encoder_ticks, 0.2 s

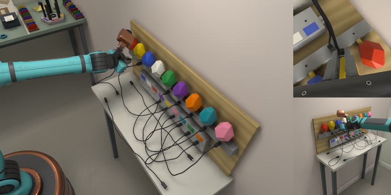R joints -17 -1 102 52 32 -34, 757 308 1058, 61 62 -49, -46 78 41, 11. Camera 682 -624 1761, 13 68 -72, 98 -18 0
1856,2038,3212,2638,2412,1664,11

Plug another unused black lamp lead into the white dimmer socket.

1906,2050,3223,2705,2394,1630,0
